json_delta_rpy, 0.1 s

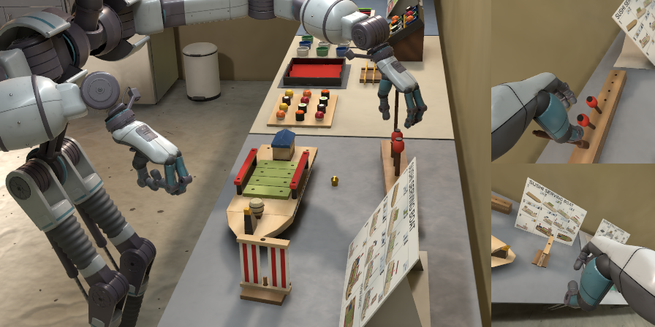R 528 -465 282, 1 0 -100, 98 -21 1, 16, tips 24 32 133, 26 84 135, 9 54 93. L 928 214 213, 0 0 -100, -91 42 0, 57, tips 21 -19 153, 33 -97 154, 9 -97 154. Base. Camera 1179 -1624 1000, -33 83 -45, 94 34 -6

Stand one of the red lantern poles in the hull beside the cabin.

{"left": {"position": {"x": 0.5, "y": -1.6, "z": -4.0}, "grip": 0.44, "thumb": {"thumb_x": -0.1, "thumb_y": -5.2, "thumb_z": 0.0}, "index": {"index_x": 0.0, "index_y": 3.1, "index_z": 0.0}, "middle": {"middle_x": 0.0, "middle_y": 3.0, "middle_z": 0.0}}}
